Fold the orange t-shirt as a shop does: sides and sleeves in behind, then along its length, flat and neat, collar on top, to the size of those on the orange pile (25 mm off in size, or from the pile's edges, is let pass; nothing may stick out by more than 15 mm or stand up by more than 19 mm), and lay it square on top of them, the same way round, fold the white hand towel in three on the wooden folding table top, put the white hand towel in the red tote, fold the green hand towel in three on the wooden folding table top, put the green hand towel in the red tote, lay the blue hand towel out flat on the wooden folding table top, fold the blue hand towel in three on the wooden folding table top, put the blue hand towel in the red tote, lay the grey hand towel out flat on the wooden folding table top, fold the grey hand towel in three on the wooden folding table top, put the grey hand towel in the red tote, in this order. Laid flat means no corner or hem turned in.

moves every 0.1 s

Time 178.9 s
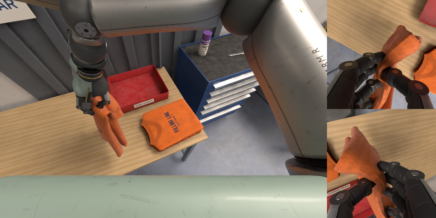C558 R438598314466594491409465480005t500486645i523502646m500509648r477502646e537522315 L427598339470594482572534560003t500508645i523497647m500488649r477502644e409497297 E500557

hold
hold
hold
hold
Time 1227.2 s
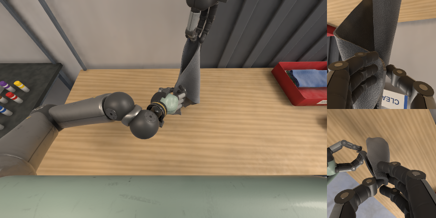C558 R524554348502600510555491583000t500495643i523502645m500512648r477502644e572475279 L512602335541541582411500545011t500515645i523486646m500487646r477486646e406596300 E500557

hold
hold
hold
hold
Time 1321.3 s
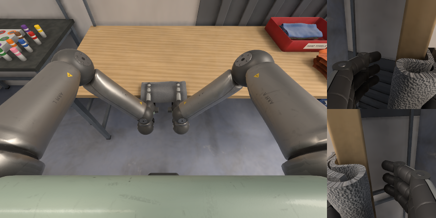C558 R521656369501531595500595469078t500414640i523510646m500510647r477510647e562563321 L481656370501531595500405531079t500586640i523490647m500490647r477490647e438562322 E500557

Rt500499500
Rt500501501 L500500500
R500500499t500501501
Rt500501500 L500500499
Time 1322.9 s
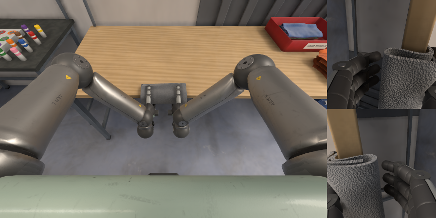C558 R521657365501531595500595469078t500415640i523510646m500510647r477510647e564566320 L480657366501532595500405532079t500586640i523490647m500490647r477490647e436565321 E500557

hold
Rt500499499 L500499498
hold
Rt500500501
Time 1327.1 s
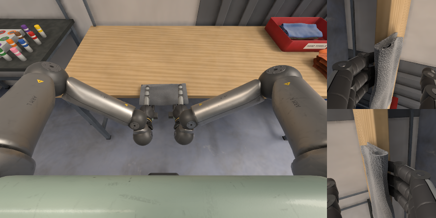C558 R521643353501531595499595469078t500414640i523510647m500510647r477510647e584571316 L480643353501532595500405532066t500577645i523490647m500493646r477490647e418569317 E500557

Lt500488505
Lt500488505
Lt500487504
Lt500487504
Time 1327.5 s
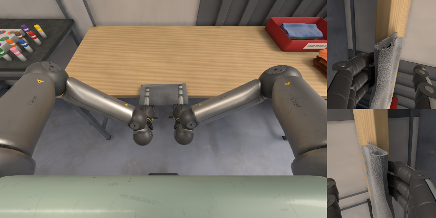C558 R521643353501531595499595469078t500414640i523510647m500510647r477510647e584571316 L480643353501532595500405532052t500563650i523490647m500493646r477490647e418569317 E500557

Lt500487503
Lt500487503
Rt500505503m500496499 Lt500486502
Rt500498499 Lt500486502
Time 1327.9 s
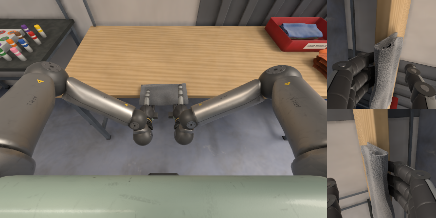C558 R521643353501531595499595469077t500415640i523510647m500509646r477510647e584571316 L480643353501532595500405532040t500551653i523490647m500493646r477490647e418569317 E500557

Rt500507504m500497499 Lt500486501
Rt500510505 Lt500486501
Rt500511506 Lt500486500
Rt500512506 Lt500489500
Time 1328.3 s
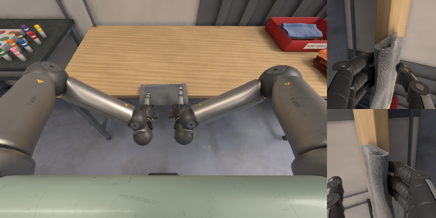C558 R521643353501531595499595469065t500424646i523510647m500506646r477510647e584571316 L480643353501532595500405532022t500533655i523490647m500493646r477490647e418569317 E500557

Rt500512505 Lt500492499
Rt500511504 Lt500494499
Rt500511504 Lt500495499
Rt500513504 Lt500495499
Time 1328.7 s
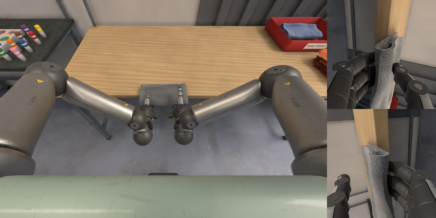C558 R521643353501531595499595469054t500435650i523510647m500506646r477510647e584571316 L480643353501532595500405532016t500527654i523490647m500493646r477490647e418569317 E500557

Rt500513503 Lt500495499
Rt500513503 Lt500495499
Rt500513502 Lt500496498
Rt500513502 Lt500496498
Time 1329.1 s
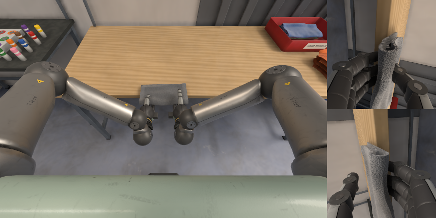C558 R521643353501531595499595469037t500451654i523510647m500506646r477510647e584571316 L480643353501532595500405532010t500521652i523490647m500493646r477490647e418569317 E500557

Rt500513501 Lt500496498
Rt500514501 Lt500495498
Rt500511500 Lt500494498
Rt500509500 Lt500494498
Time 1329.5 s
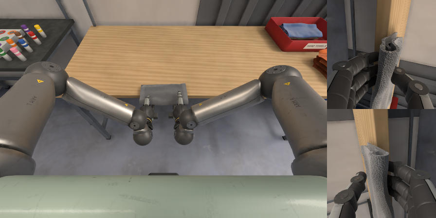C558 R521643353501531595499595469024t500465655i523510647m500506646r477510647e584571316 L480643353501532595500405532008t500518651i523490647m500493646r477490647e418569317 E500557

Rt500506499 Lt500494498
Rt500505499 Lt500494497
Rt500505499
Rt500506499 Lt500494497
Rt500506499 Lt500493497
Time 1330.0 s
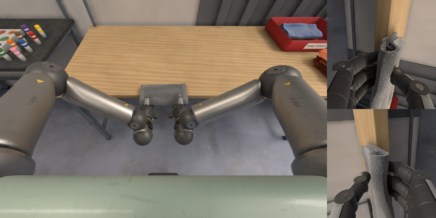C558 R521643353501531595499595469016t500472654i523510647m500506646r477510647e584571316 L480643353501532595500405532007t500516649i523490647m500491646r477490647e418569317 E500557

Rt500506499 Lt500493497
Rt500505498 Lt500493497
Rt500504498 Lt500493497
Rt500504498 Lt500493496
Rt500505498 Lt500492496
Rt500506498
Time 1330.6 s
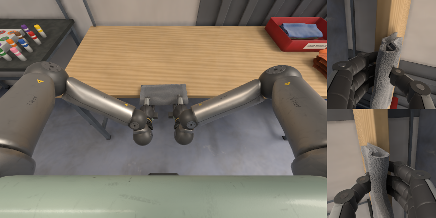C558 R521643353501531595499595469009t500481651i523510647m500507646r477510647e584571316 L480643353501532595500405532006t500514647i523490647m500490647r477490647e418569317 E500557

Rt500506498 Lt500491496
Rt500506497
Rt500517494i500499500m500500501r500498500 Lt500495498i500501500m500501500r500502500
Ri500495500m500496501r500495500 Li500505500m500501500r500506499
Rt500513495m500501500r500495500
Ri500495500m500498499r500494500 Li500506499r500506499
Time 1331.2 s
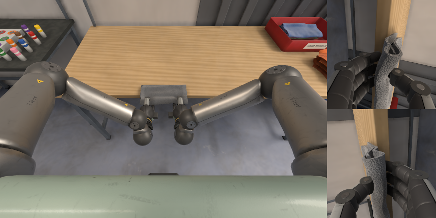C558 R521643353501532595499595468007t500487649i523507647m500511648r477508647e584571316 L480643353501532595500405532008t500513647i523492647m500488647r477493647e418569317 E500557

Ri500494499r500494499 Li500506499r500506499
Ri500494499r500493499 Li500506499
Rt500511495i500498499m500495498r500497498 Lr500506499
Rt500517493i500496498m500492497r500495497 Lt500490496i500502498m500504498r500503498
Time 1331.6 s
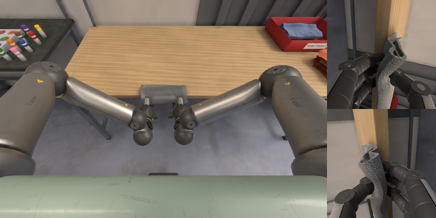C558 R521643353501532595499595468007t500488648i523505647m500513648r477505647e584571316 L480643353501532595500405532008t500514647i523496647m500488647r477496647e418569317 E500557

Rt500521490i500494497m500490496r500493496 Lt500485494i500504497m500507497r500505497
Rt500522490i500493497m500489496r500492497 Lt500481492i500506497m500509497r500507497
Rr500492497 Lr500507497
Lt500483492
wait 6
R500496500 L500496500501500500500
R499493501 L500493501
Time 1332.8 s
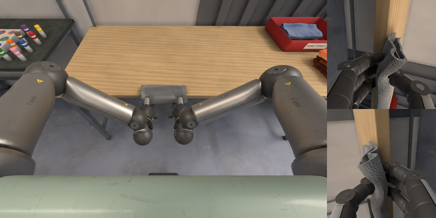C558 R521642353501532595499595468006t500489648i523504646m500513648r477505647e584571315 L480642353501531595500405531006t500512646i523496646m500488647r477496647e418569317 E500557

R499489502501500500500 L501489502501500500500
R499487503 L501486503501500500500
R499485503501500500500 L501485504
R499485503 L501485504501500500500
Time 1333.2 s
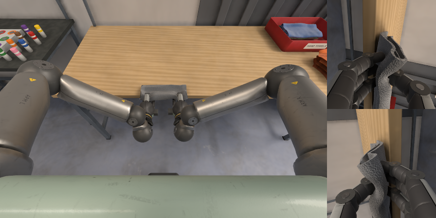C558 R520637355501531595499595469006t500489648i523504646m500513648r477504647e587570315 L481637355501530595500405530006t500512646i523496646m500488647r477496646e415567317 E500557

R500486505501500499500 L501486505502500500500
R500487508 L500487507
R500488509501500500500 L500488509
R500488509 L500488509
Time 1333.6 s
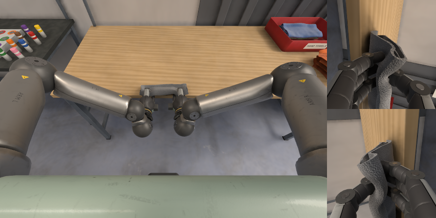C558 R520631359501530595500595470006t500489648i523504646m500513648r477504647e589568315 L481631359501529596500404529006t500512646i523496646m500488647r477496646e413565317 E500557

R500488508501500500500 L500488509
R500488509 L500488509501500500500
R499488509 L500488509
R500489509501500500500 L500489509
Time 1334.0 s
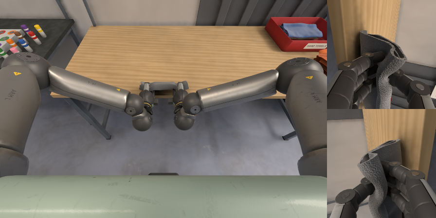C558 R520627362501529596500596471006t500489648i523504646m500513648r477504647e590564315 L481627363501528596500404528006t500512646i523496646m500488647r477496646e411561317 E500557

R500490510 L500489510
R500490512 L500491511
R500491512 L501491512
R500492511 L501491511
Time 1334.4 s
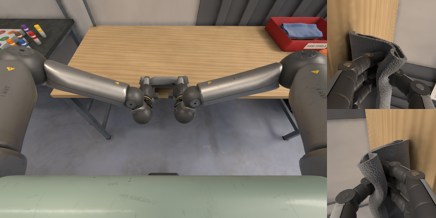C558 R520623368501529596500596471006t500489648i523504646m500513648r477504647e590560316 L481623369501528596501404528006t500512646i523496646m500488647r477496646e411557317 E500557

R500493508 L500493508
R500494506 L500495506
hold
L500498500
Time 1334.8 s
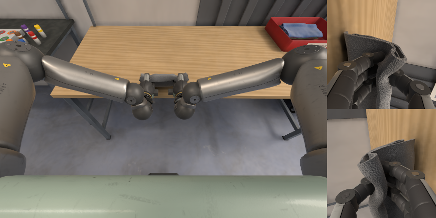C558 R520621371501529596500596471006t500489648i523504646m500513648r477504647e589557316 L481621371501528596500404528006t500512646i523496646m500488647r477496646e412554317 E500557

hold
hold
hold
R499497499 L500498499
R500493499e498493501 L500493499e503491501
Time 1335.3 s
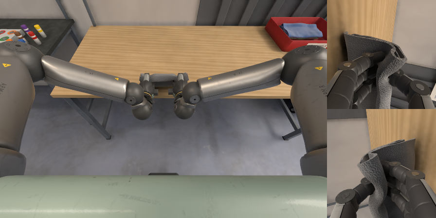C558 R520621371501529596500596471006t500489648i523504646m500513648r477504647e589557316 L481621371501528596500404528006t500512646i523496646m500488647r477496646e412555317 E500557

R500487499e498485501 L500487498e503484501
R500481498e498479501 L501481498e503478501
R500476498e500478500 L500476498e501478500
R499473498e502479499 L500472499e498478499
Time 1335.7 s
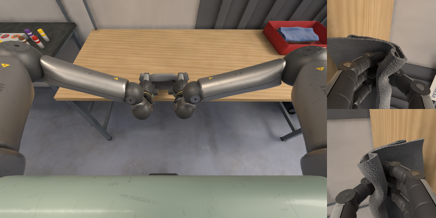C558 R520620371501529596500596471006t500489648i523504646m500513648r477504647e590558316 L481620371501528596501404528006t500512646i523496646m500488647r477496646e411555317 E500557

R499474499e501479500 L500473499e499478500
R500477499e499477501 L501477498e502477501
R500478499e497476501 L501479498e503476501
R500478499e497476502 L501479499e504476502
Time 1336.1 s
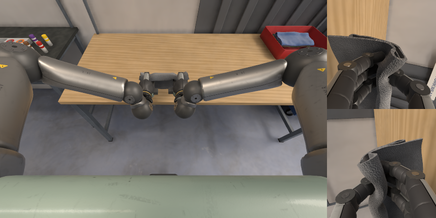C558 R520619371501529596500596471006t500489648i523504646m500513648r477504647e591558315 L481619371501528596500404528006t500512646i523496646m500488647r477496646e410555317 E500557

R500479499e497476502 L500479499e504476502
R500478498e498477501 L500478498e502477501
R500477498e499477501 L500477498e502477501
R500478498e498476501 L500478498e503476501
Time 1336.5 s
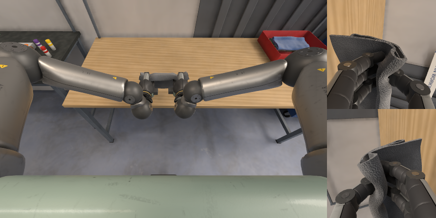C558 R520619371501529596500596471006t500489648i523504646m500513648r477504647e591559315 L481619371501528596500404528006t500512646i523496646m500488647r477496646e410556317 E500557

R500478499e497476501 L501478499e504476502
R500479499e497476502 L501479499e504476502
R499482499e494475503 L500482499e506475503
R499488499e492478503 L500488498e508478503
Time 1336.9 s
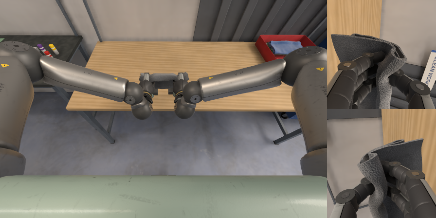C558 R520621371501529596500596471006t500489648i523504646m500513648r477504647e590558316 L481621371501528596501404528006t500512646i523496646m500488647r477496646e411555317 E500557

L500494498e505489502
Le502497501
hold
hold
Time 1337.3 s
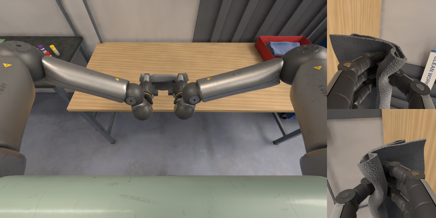C558 R520622371501529596500596471006t500489648i523504646m500513648r477504647e589556316 L481621371501528596500404528006t500512646i523496646m500488647r477496646e412554317 E500557

hold
R500498498
R500498498
hold
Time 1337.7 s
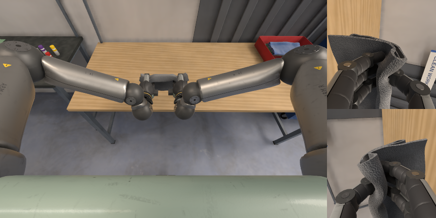C558 R520621371501529596500596471006t500489648i523504646m500513648r477504647e589557316 L481621371501528596500404528006t500512646i523496646m500488647r477496646e412554317 E500557

hold
hold
hold
hold
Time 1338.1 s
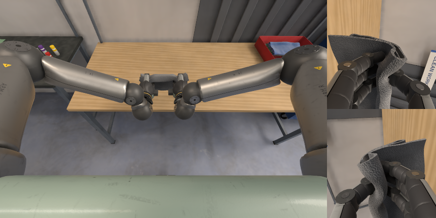C558 R520621371501529596500596471006t500489648i523504646m500513648r477504647e589557316 L481621371501528596500404528006t500512646i523496646m500488647r477496646e412554317 E500557

hold
hold
hold
hold
